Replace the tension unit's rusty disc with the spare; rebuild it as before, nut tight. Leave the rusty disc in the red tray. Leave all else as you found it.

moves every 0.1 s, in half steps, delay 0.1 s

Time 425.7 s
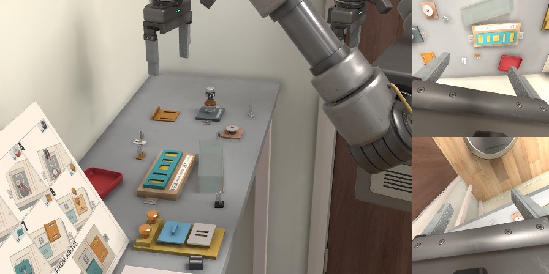C526 R573630623500600500452500412110e593562684 L475618584500600500452500412110e511549529

hold
Re515488498
Re539470491
Re554458485
Re558456480
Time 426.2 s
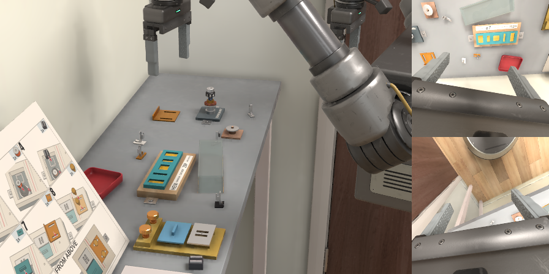C526 R573630623500600500452500412110e597559684 L475618584500600500452500412110e511549529

Re558456476
Re557458471
Re553460467
Re551460461
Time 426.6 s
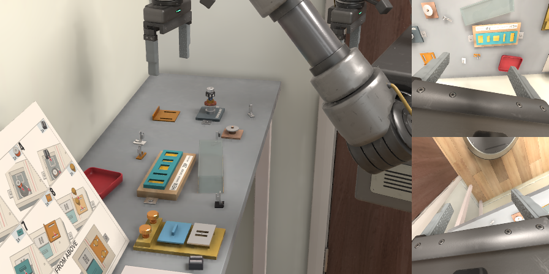C526 R573630623500600500452500412110e609550679 L475618584500600500452500412110e511549529

Re551460456
Re548462451
Re542466453
hold
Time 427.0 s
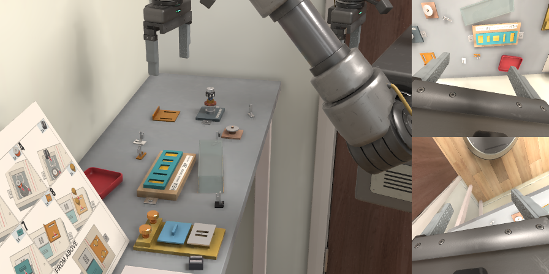C526 R573630623500600500452500412110e619541669 L475618584500600500452500412110e511550529

hold
Re504498495
hold
hold
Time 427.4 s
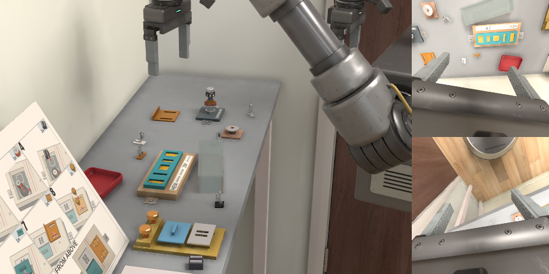C526 R573630623500600500452500412110e623539666 L475618584500600500452500412110e511550529

B502500497
B511500486
B525499468
L495504508 B536499454
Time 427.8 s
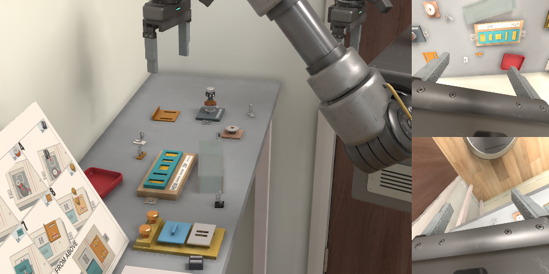C526 R573630625500600500450500414110e623539666 L474617588500600501450500414110e509550531

L493506512 B538498452
R499502506 B531499460
B517500478
hold
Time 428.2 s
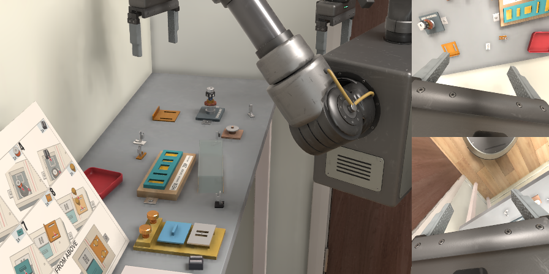C526 R569631640500600499439500421110e625539672 L466619616500600499439500421110e494550554

R505494488 L507492486
hold
hold
hold
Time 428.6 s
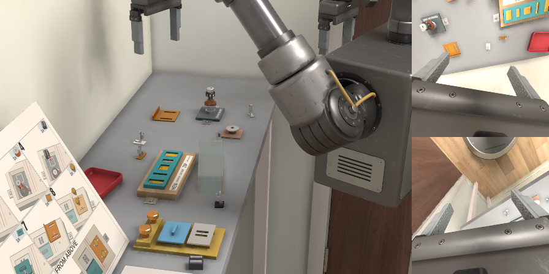C526 R570630638500600500439500421110e625539672 L467617614500600500439500421110e494549555

hold
L502498496
hold
hold
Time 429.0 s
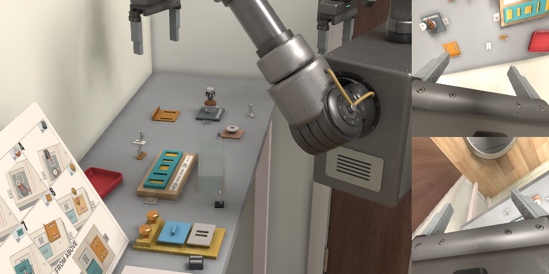C526 R570630638500600500439500421110e625539672 L467618615500600500439500421110e493550555

R498502501
R500500500 E504500
E522498
E548495
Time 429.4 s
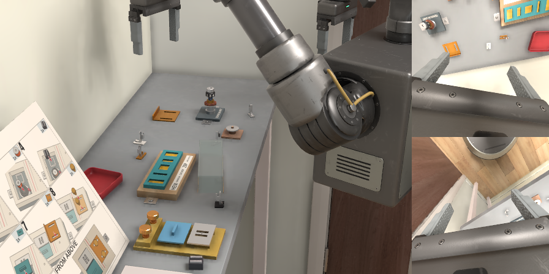C526 R570630638500600500439500421110e625539672 L466618615500600500439500421110e493550555

E565493
E561494
hold
hold
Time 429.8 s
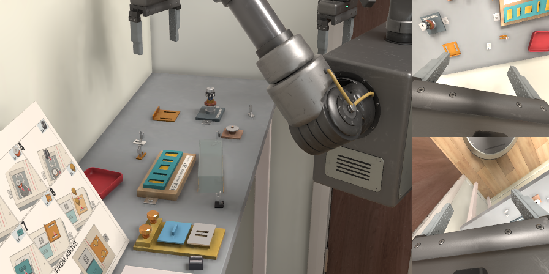C526 R570630638500600500439500421110e625539672 L466618615500600500439500421110e493550555

hold
hold
hold
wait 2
L503504503500504500460
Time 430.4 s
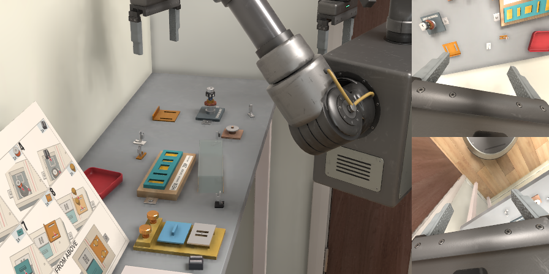C526 R570630638500600500439500421110e625539672 L466618615500600500439500421110e493550555

L508508510500508500460
L517516519500516500460
L524522527500524500460
L529530533500530500460
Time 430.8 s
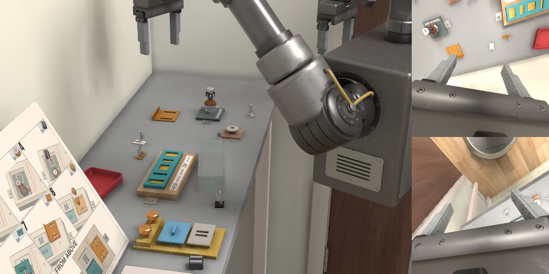C526 R570630638500600500439500421110e625539672 L469620618500600500432500426077e493550556

L533534538500534500463
L537534541500536500500
L537534541500536500500
L535534542502536499500
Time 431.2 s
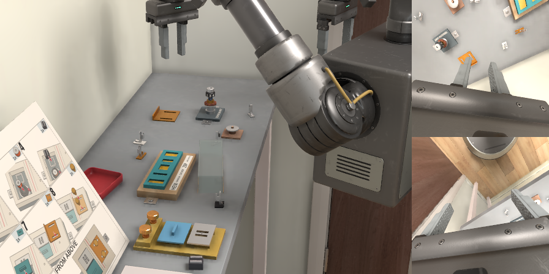C526 R570630638500600500439500421110e625539672 L476627626500600499416500446033e494553562

L534536540502536499500
R500500500 L536536539500536500500e514510533
L536534539500536500500e519510535
L537534541500536500500
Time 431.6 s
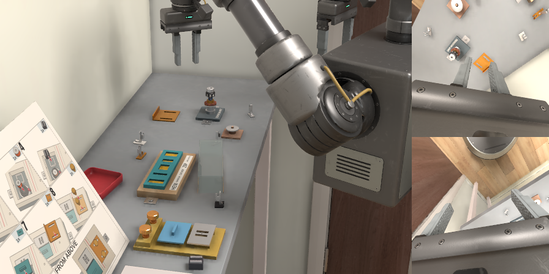C526 R570630638500600500439500421110e625539672 L483635634500600500405500470033e495556569

L535534542500536500500
L534534540502536499500
L533534538502534499500
L532532535500532500500
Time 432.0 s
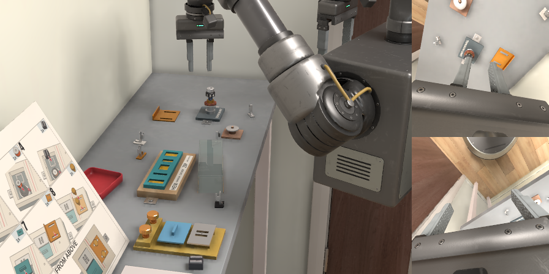C526 R570630638500600500439500421110e625539672 L491642643500600500400500496033e499559577

L527526530500528500500
L518518523500520500500
L510510513500518500500
L504504505502550499500
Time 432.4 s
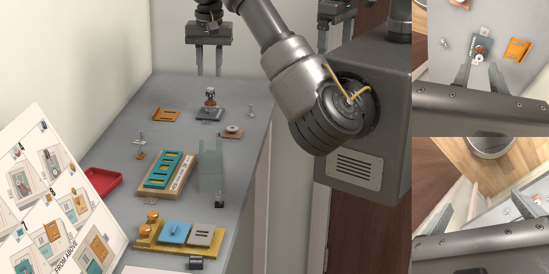C526 R570630638500600500439500421110e625539672 L496648649500600499401500517033e503563585

L501500502502588499500
L500500500500608500500e506494498
L502500499500612500500e498500501
L500500500500614500500e497502499
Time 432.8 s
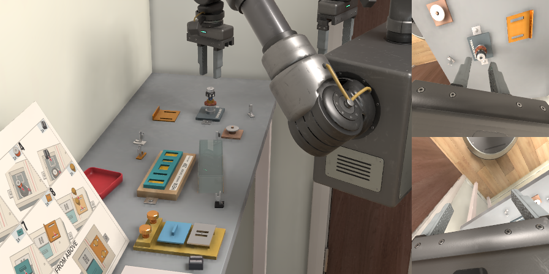C526 R570630638500600500439500421110e625539672 L496648649500600500429500571033e504562584

L499500498500614500500
L500500500500612500500e499500498
L500498500500612500500e496502500
L500500500500610500500e497502499
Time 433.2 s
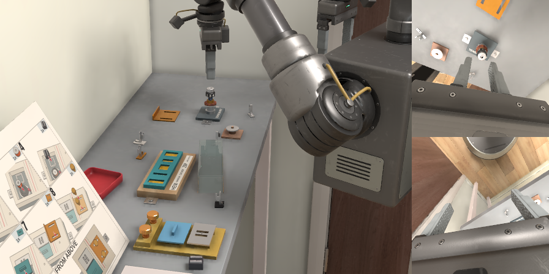C526 R570630638500600500439500421110e625539672 L496648649500600500505500600033e505562584

L500500500500612500500e501498497
L500500500500612500500e499500498
L500498500500614500500e499498498
L500500500500612500500e501498497
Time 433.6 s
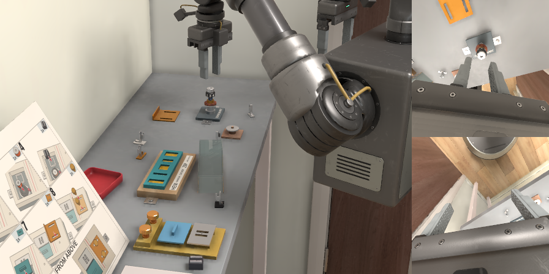C526 R570630638500600500439500421110e625539672 L496648649500600500576500565033e504562584

L500500500500612500500e501498497
L500500500500612500500e497502499
L500498500500612500500e497500499
L500500500500612500500e502498499
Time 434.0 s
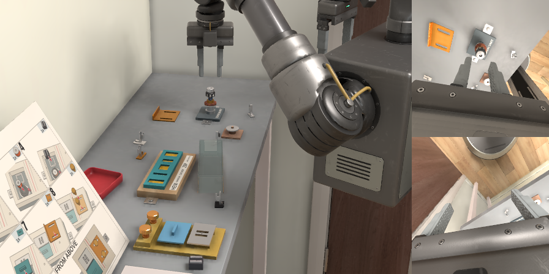C526 R570630638500600500439500421110e625539672 L496648649500600500599500488033e504562584

L499500498500614500500e502500499
L500500500500612500500e500500500
L500500500500612500500e500500500
L500500500500612500500e500500500
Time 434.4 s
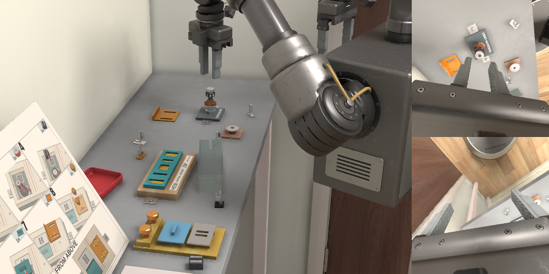C526 R570630638500600500439500421110e625539672 L496648649500600500559500419033e505561584

L500500500500612500500
L500498500500610500500
L501500497500606500500
L502500499500568500500
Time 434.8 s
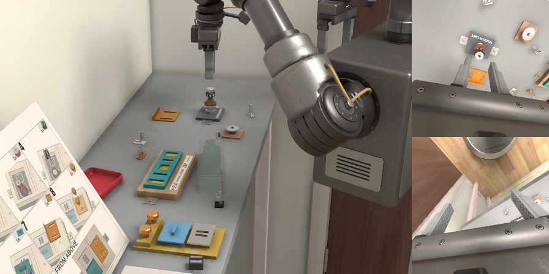C526 R570630638500600500439500421110e625539672 L496648649500600500481500402033e507560584

hold
hold
hold
L500504500500502500497
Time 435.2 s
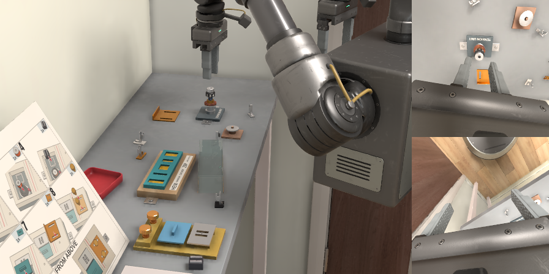C526 R570630638500600500439500421110e625539672 L496648649500600500462500408033e508559584

L500508500500508500500
L500516500500516500500
L501522502500520500500
L499524503500520500500
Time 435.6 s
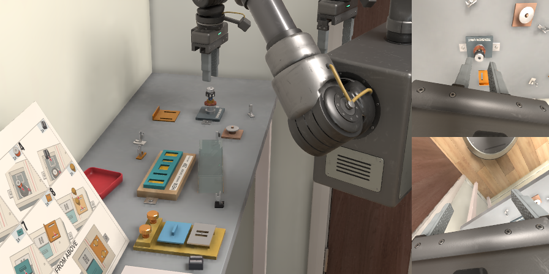C526 R570630638500600500439500421110e625539672 L496650650500600500454500411030e508559584

L499522503500518500500
L500522500500514500500
L502520499
L500518500500502500500
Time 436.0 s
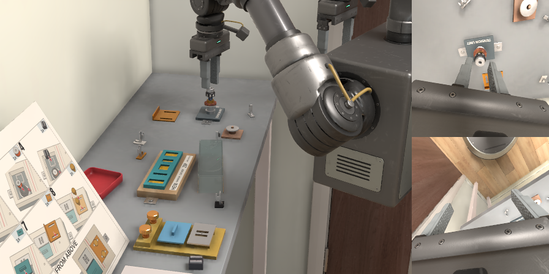C526 R570630638500600500439500421110e625539672 L496655650500600500444500417030e508561586

L500516500
L500510500
hold
hold
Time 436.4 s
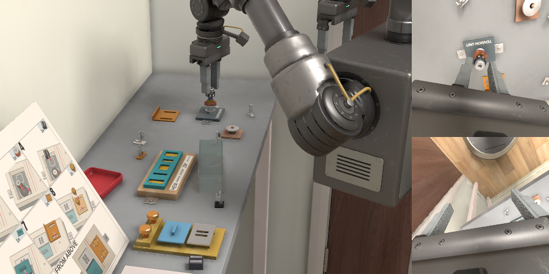C526 R570630638500600500439500421110e625539672 L496658650500600500444500417030e507563587

L500498500500500500470
hold
hold
hold
L500500500500492500500
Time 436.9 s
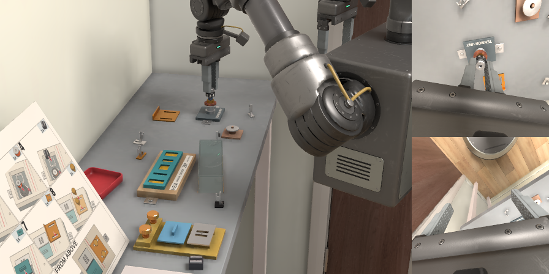C526 R570630638500600500439500421110e625539672 L496658650500600500444500417018e507563587

L500500500500454500500
L500500500500412500500e474518500
L500500500500392500500e460530502
L500500500500388500500
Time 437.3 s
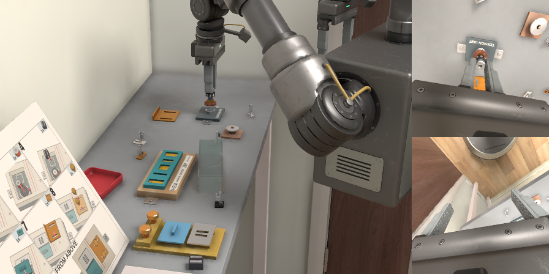C526 R570630638500600500439500421110e625539672 L496658650500600500483500401018e504564587

L500500500500388500500
L500500500500388500500
L500500500500388500500
L500500500500388500500
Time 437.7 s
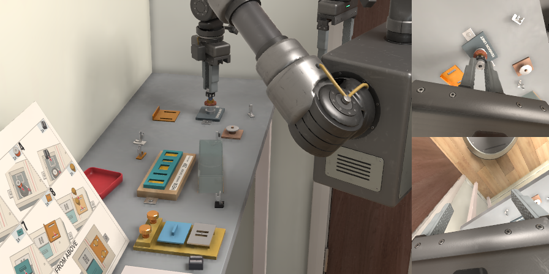C526 R570630638500600500439500421110e625539672 L496658650500600500561500420018e498570587

L500500500500386500500
L500500500500386500500
L499500498500388500500e488516503
L499500498500388500500e494508500
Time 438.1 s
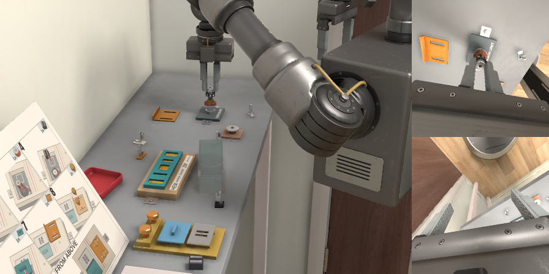C526 R570630638500600500439500421110e625539672 L496658650500600500600500491018e494575588

L500500500500390500500e498504501
L500500500500388500500e502498499
L500500500500386500500e504494498
L500500500500388500500e499500498
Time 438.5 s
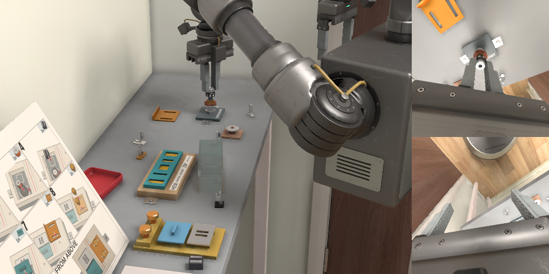C526 R570630638500600500439500421110e625539672 L496658650500600500574500567018e493576588

L500500500500388500500e499500498
L500500500500386500500e502498499
L500500500500388500500e498502501
L500500500500388500500e498502501
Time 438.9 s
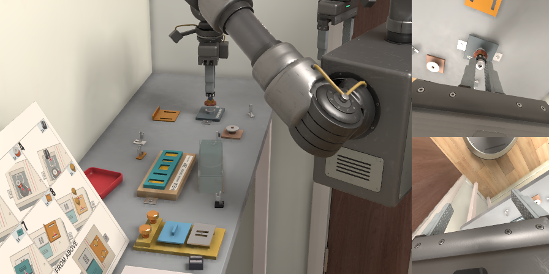C526 R570630638500600500439500421110e625539672 L496657650500600500501500600018e494576588

L500500500500386500500e502498499
L500498500500388500500e500500500
L500498500500388500500e500500500
L500498500500386500500e502496499
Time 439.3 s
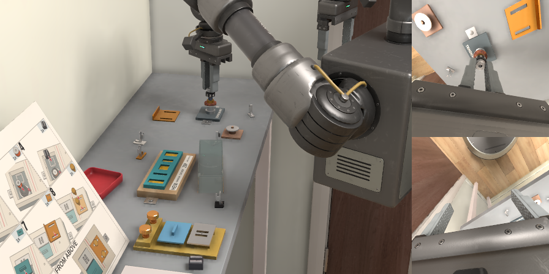C526 R570630638500600500439500421110e625539672 L496657650500600500428500569018e493576588

L500498500500386500500e503498501
L500498500500388500500e501500502
L500498500500386500500e501500502
L500498500500388500500e499504503
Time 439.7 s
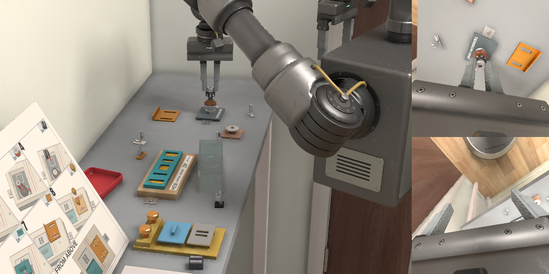C526 R570630638500600500439500421110e625539672 L496657650500600500401500483018e493576588

L500498500500386500500
L500498500500394500500e493512505
L500498500500434500500
L500498500500476500500
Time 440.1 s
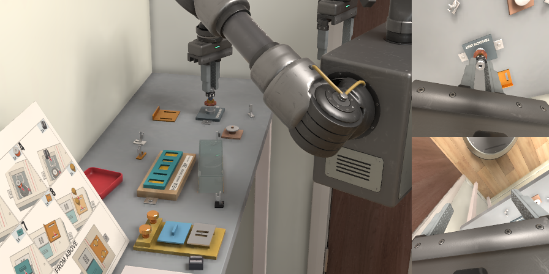C526 R570630638500600500439500421110e625539672 L496657650500600500434500425018e492578588

hold
hold
L500498500500500500510
L500498500500500500509
hold
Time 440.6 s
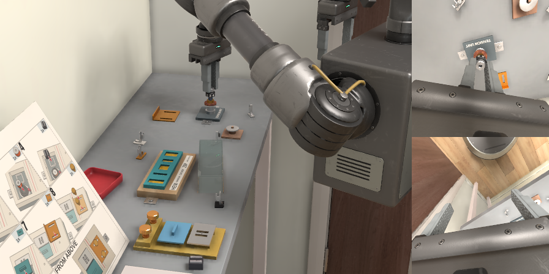C526 R570630638500600500439500421110e625539672 L496657650500600500437500422019e492578588

hold
L499502498500508500500
L500502500500546500500
L500500500500588500500e516478498
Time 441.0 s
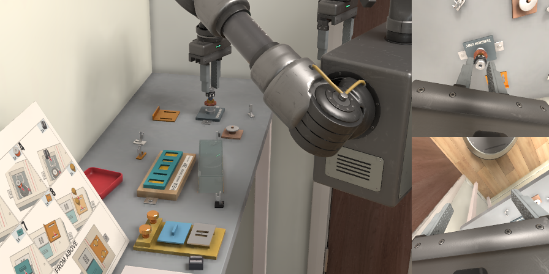C526 R570630638500600500439500421110e625539672 L496657650500600500436500424027e492578588

L500498500500608500500
L502498499500612500500
L502500499500614500500
L499500498500612500500e521474498
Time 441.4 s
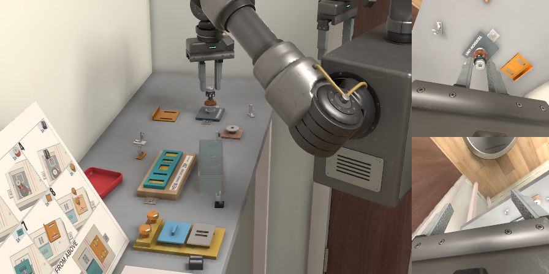C526 R570630638500600500439500421110e625539672 L496657650500600500401500485027e495573588

L498500501500612500500
L500498500500610500500
L502500499500612500500
L500500500500612500500e510490498
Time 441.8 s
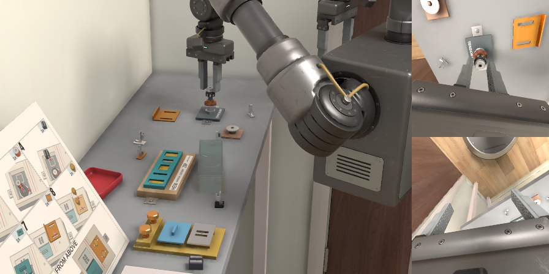C526 R570630638500600500439500421110e625539672 L496657650500600500422500563027e499569587

L500500500500612500500e502498499
L500500500500612500500e497502499
L500500500500612500500e497502499
L500498500500612500500e497502499
